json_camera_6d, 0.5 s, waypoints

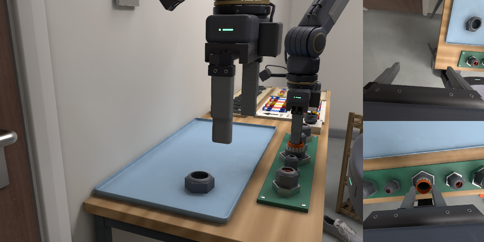R 281 36 822, 1 96 28, 41 -26 87, 36. L 69 -4 416, 1 96 28, 41 -26 87, 110. Base. Camera 1164, -1 -96 -28
{"right": {"position": [0.281, 0.036, 0.822], "rotation": [-0.912, -0.108, 0.396, 0.410, -0.259, 0.874], "gripper": 0.036}, "left": {"position": [0.069, -0.004, 0.416], "rotation": [-0.912, -0.109, 0.396, 0.411, -0.262, 0.873], "gripper": 0.110}, "base": [0.000, 0.000, 0.000]}

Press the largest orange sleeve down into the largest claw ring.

{"right": {"position": [0.281, 0.044, 0.824], "rotation": [-0.912, -0.109, 0.395, 0.410, -0.259, 0.875], "gripper": 0.029}, "left": {"position": [0.069, -0.004, 0.415], "rotation": [-0.912, -0.109, 0.396, 0.411, -0.262, 0.873], "gripper": 0.110}, "base": [0.000, 0.000, 0.000]}
